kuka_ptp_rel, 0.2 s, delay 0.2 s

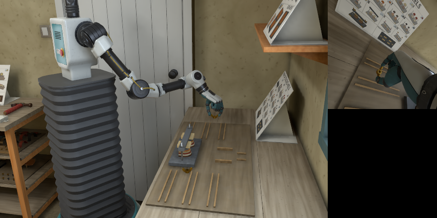R joints 24 20 70 -11 -71 55, 524 -476 887, 0 0 -100, 54 -84 0, 23, tips 15 21 124, 15 72 125, 7 45 63, -10 42 56, -22 42 51. Torso joints 440. Base. Camera -657 -1637 1486, 56 76 -32, 80 -60 -4

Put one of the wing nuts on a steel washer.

PTP_REL {A1 -0.07, A2 0.15, A3 0.70, A4 0.18, A5 -0.63, A6 -0.13}
GRIP(7.1)
